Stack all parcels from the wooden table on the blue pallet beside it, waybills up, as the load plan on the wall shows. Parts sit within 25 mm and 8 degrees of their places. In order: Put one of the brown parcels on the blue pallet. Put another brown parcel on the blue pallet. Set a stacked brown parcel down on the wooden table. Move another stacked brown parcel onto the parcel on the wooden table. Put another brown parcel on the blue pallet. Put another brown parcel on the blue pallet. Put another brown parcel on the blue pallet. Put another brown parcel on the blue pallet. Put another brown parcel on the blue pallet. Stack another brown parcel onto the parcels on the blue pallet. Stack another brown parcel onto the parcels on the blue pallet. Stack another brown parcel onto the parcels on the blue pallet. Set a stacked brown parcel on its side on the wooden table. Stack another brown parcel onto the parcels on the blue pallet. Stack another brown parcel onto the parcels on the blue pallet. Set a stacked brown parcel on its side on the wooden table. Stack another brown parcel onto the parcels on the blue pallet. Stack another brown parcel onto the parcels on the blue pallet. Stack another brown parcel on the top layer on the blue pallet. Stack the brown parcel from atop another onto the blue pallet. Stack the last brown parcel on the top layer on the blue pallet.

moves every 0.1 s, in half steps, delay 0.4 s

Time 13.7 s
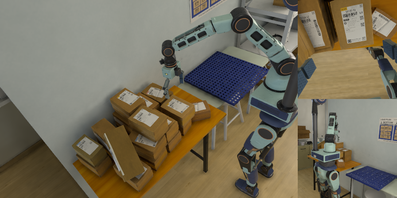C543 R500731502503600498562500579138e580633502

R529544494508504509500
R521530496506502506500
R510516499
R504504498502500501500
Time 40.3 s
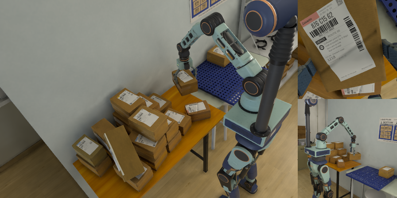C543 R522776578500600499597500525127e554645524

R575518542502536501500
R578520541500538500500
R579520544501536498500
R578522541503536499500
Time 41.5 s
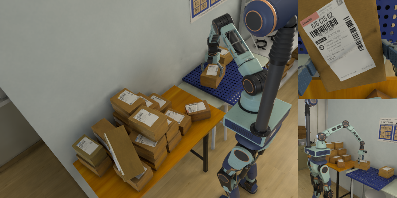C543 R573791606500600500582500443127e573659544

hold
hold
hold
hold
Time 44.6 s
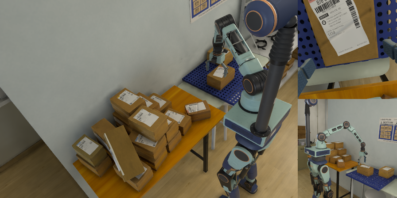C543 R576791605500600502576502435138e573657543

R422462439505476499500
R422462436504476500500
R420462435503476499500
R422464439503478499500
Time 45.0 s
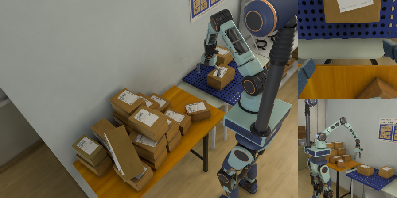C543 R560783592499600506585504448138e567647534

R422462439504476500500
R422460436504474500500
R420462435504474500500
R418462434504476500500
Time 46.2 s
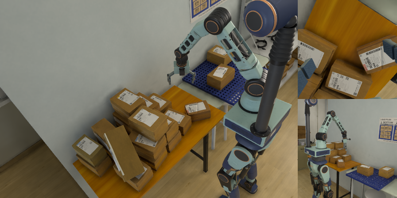C543 R508758550493598517600507502138e553626493

R422462439505476499500
R423462437504476500500
R422462436504476500500
R419462437504476500500
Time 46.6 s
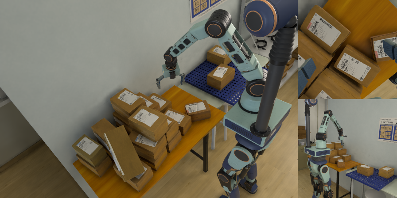C543 R490749536490598519598506521138e552624484

R421464438504476500500
R422462436506476501500
R420460435506476501500
R421462438504476500500
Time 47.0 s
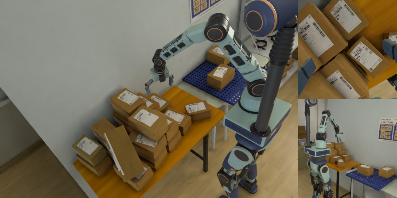C543 R473741522487597521592504539138e549625476

R424464440503478502500
R428464442503480502500
R444472453504484500500
R459480467502488501500
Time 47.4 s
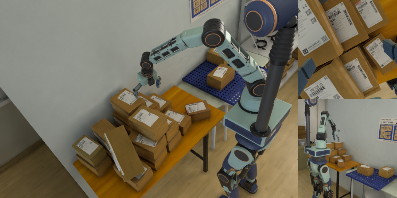C543 R455732508483596523583501556138e545627471

R478490482
hold
hold
hold
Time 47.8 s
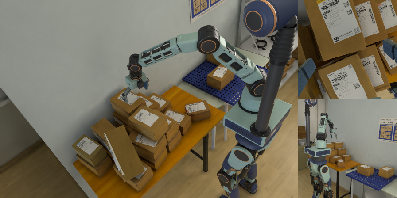C543 R441725496480595523575499567138e539632468

R486510515499500502500
R471522530498498503500
R456538548494498506500
R445546558493498508500
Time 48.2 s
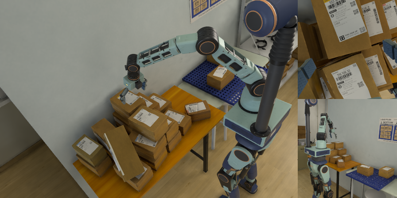C543 R439724495479595522574500568138e538633468

R446548557493498508500
R457546547495498509500
R474546529
R489544510
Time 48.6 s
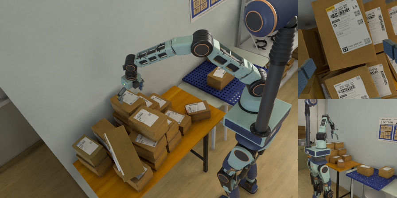C543 R432730503476595519573504568138e533638472

R492534498
R491522495
R494512494501500498500
R496508495504500498500
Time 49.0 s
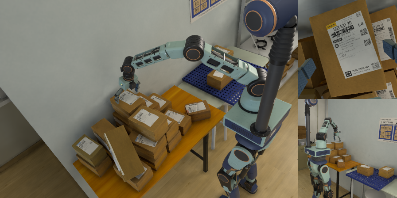C543 R424740511473595516572509569138e526648480

R496506495505500496500
R498506496506500494500
R498508499507500492500
R498512499506500494500
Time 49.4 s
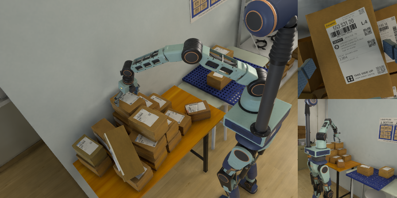C543 R423745510474595517572508569138e523651479

R500518500
R500522500
R500516500
R499506502500500500500
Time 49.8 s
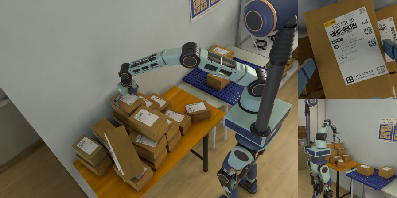C543 R423746510478595522572501569138e521655477

R500500500
hold
R500500500500500500490
hold
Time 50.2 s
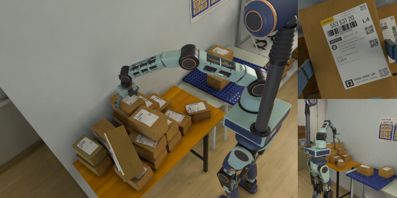C543 R423750510479595522572500569138e520657477

hold
hold
hold
hold
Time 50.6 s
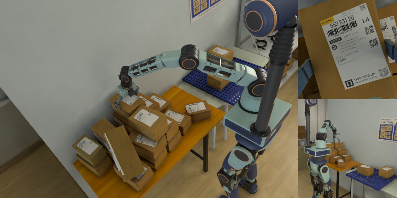C543 R423750510479595522572500569135e520657477

R494488503500500500494
R489472507
R486446508
R490422506
R494402503
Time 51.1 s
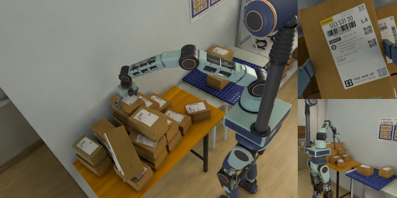C543 R423750510479595523572500569132e520657477

R499396502
R500390500
R503394499
R515402502
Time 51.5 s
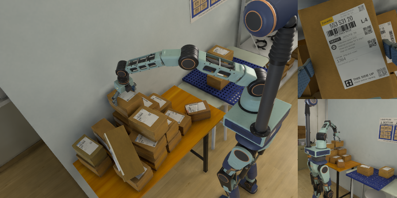C543 R420739511479595522572500569132e520657478

R530416508500498500500
R550462522499496502500
R563510535500496500500
R575538542500496500500
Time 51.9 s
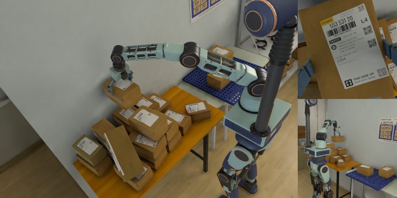C543 R420716511479595522572500569131e521655479

R576546544500494500500
R580550549501494498500
R579552551499494497500
R576552552499494497500
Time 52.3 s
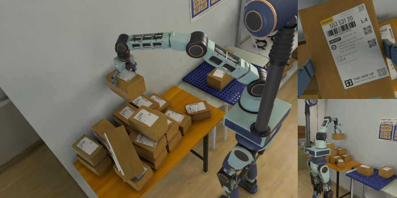C543 R430708516478595522571500571132e531641479

R574550552499494497500
R575550553501494498500
R572548556500496500500
R573550557499496497500
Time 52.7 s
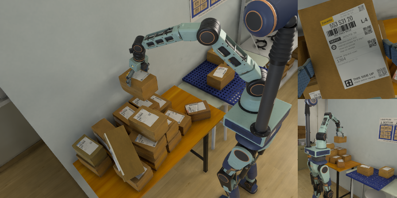C543 R447719526476595521567500574132e543630482

R571550557499494497500
R569550556500494500500
R570548559500494500500
R569550561501494498500
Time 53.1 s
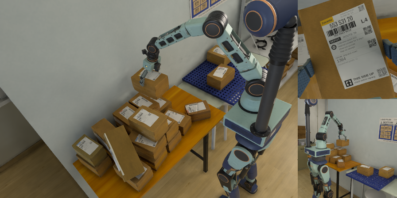C543 R463731538475595520563500577132e551626488

R568552565501496498500
R564550565500496500500
R565548568500494500500
R559554562500494500500
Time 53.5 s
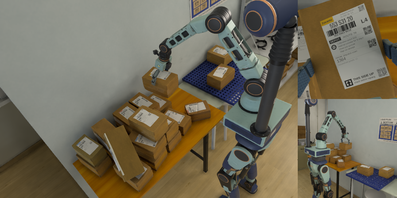C543 R480744553475595518559500581132e556627499

R554564559500496500500
R544574551501496498500
R536584542
R523590527500498500500
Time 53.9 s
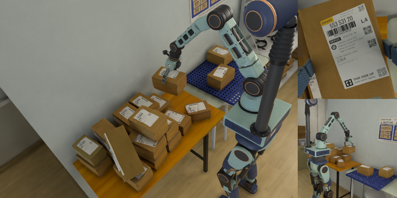C543 R493754566474595517556500583132e560630509

R515592518
R508578510
R503556502
R501530498
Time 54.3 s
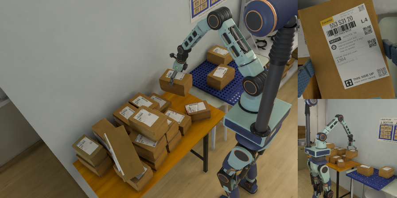C543 R503771577474595516553500585132e561639523

hold
hold
hold
R500500500
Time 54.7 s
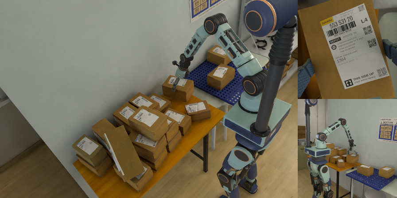C543 R505788580474595516553500585132e560650532

R500514500
R503526499
R503530499
R500526500
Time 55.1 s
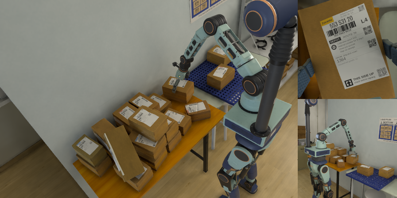C543 R505790580474595516553500585131e559651533

R500522500
R501518498
R500508500
R500502500
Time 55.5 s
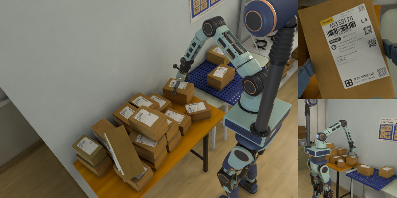C543 R505796580474595516553500585131e558656535

hold
hold
R500504500500500500510
hold
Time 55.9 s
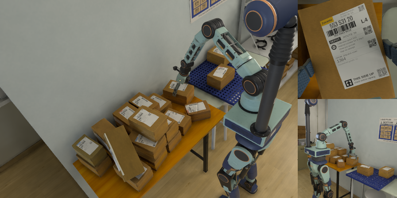C543 R505799580474595516553500585132e557658536

hold
hold
R500488500
R500470500
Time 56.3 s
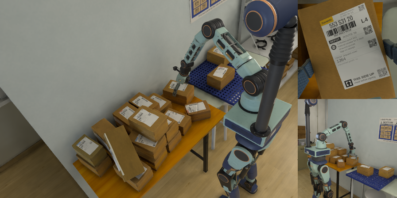C543 R505799580474595516552500585138e557658536

R501452498
R501434498
R500420493
R495412481499500497500
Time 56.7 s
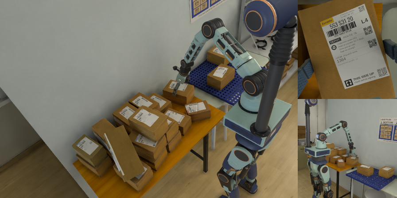C543 R505798580474595516552500585138e557657536

R487414458498500496500
R479428432496502495500
R474442418496504495500
R474454410495502493500
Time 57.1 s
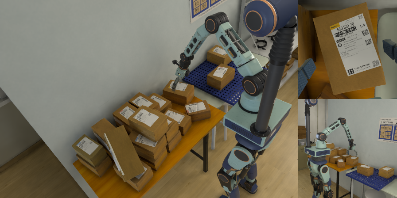C543 R505780578474595516553500585138e561644528

R473460408495502493500
R471462407494502494500
R474464406494502494500
R473462403495502493500
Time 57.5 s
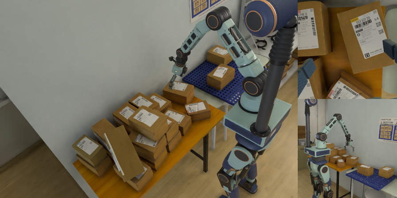C543 R500766561478597514554500584138e558632512

R472464405497502494500
R470464404495502493500
R473464408494502494500
R471464407494502494500
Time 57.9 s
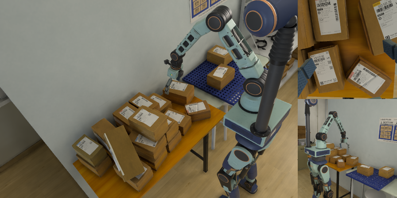C543 R494759543482598512555501583138e556627500

R474464406495502493500
R472464405497502494500
R473464403496502495500
R472464405494502494500
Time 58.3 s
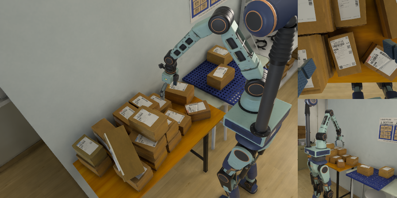C543 R488750522486599509557500582138e556622487

R473464408494502494500
R473464408494502494500
R473464403494502494500
R472464405494502494500
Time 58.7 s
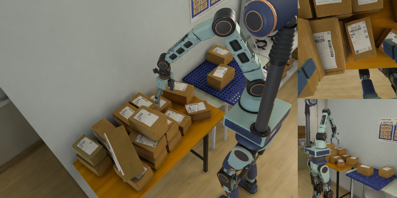C543 R482742500491599507559500581138e557620478

R473466408494502494500e484508468
R474466410496502495500
R479472425496502495500
R486480445
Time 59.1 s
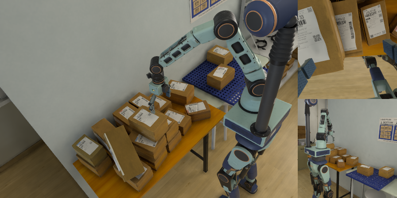C543 R476734480496600503560500580138e556620471

R490488469498500499500
hold
hold
hold
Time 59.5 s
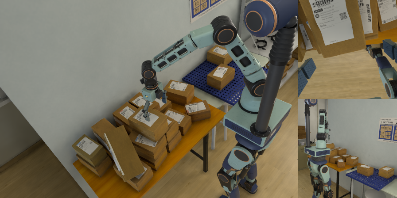C543 R471727462499600501562500579138e553622465

R500500500
R497502501
R487512511497500501500
R475524523496500502500
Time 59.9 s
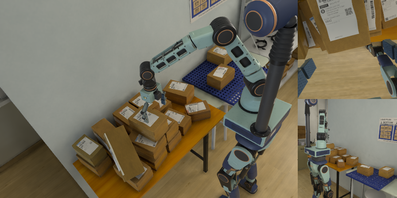C543 R470726459500600500561500579138e552622464

R461540535493500505500
R451552541492502507500
R453556540492502507500
R465550528494500506500
R482546515
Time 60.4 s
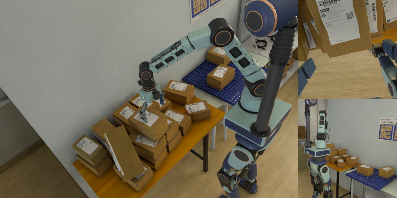C543 R468729462499600499561502579138e549624465

R493542505
R495532497
R494518494
R495508493503500499500
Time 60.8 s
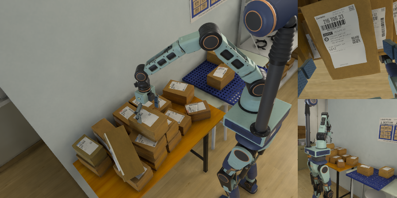C543 R458740470495600493562508578138e540631471

R496504495504500498500
R498504496505500496500
R498506499507500495500
R498508499507500495500
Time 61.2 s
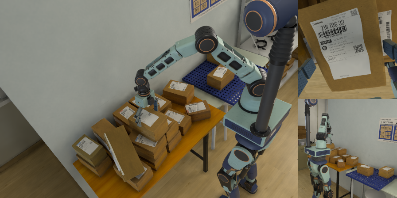C543 R457747470495600493562509578138e537634471

R501510498506500497500
R500516500504500498500
R500522500
R500516500
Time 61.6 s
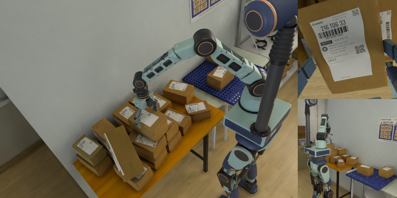C543 R456748469498600497562504578138e535636468

hold
hold
hold
hold
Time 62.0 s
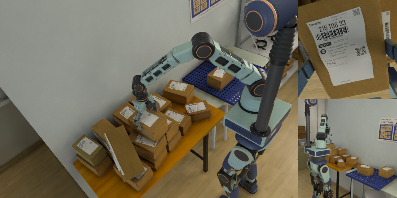C543 R456752469500600500562499579138e533638467

R500500500500500500490
hold
hold
hold
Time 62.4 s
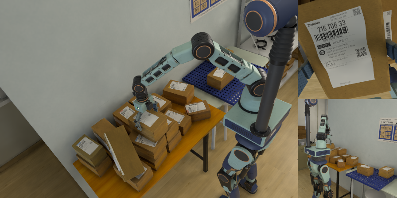C543 R456752469500600500562500579138e533638467

hold
R500502500
R500502500500500500495
hold
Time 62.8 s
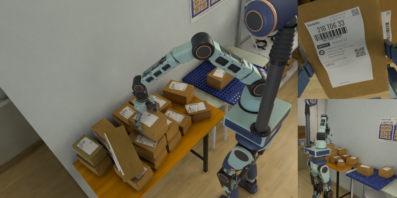C543 R456752469500600500562500578132e533638467

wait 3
R500484500
R501466505
R512458528
R525464556500498500500
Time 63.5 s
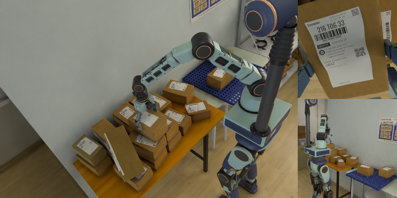C543 R456752469500600500562500578132e533638467

R534476580
R542488594500498500500
R546496601500498500500
R544500600500496500500
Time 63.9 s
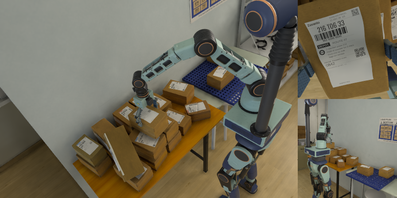C543 R458746473500600500562500579132e535635468

R544502600
R545500598501498498500
R546500599501498498500
R545500601501498498500
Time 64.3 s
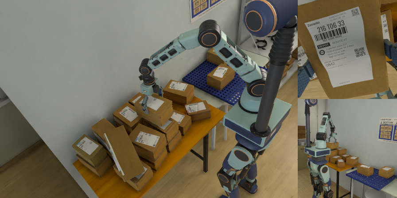C543 R467744494500600500560501580132e542630476

R544502600503498499500
R544502600503496499500
R545500598
R545500598500498500500
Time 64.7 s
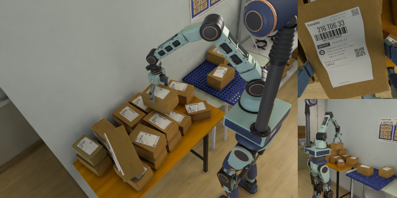C543 R477744515500600499558501581132e546628485

R545502598500498500500
R545502601502498501500
R544504600502498501500
R543510597503498499500
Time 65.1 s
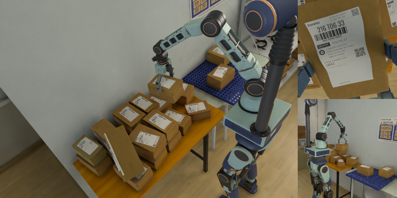C543 R487745537500600500556500583132e549629495

R543524597501498498500
R538536589500496500500
R532554572
R524568554
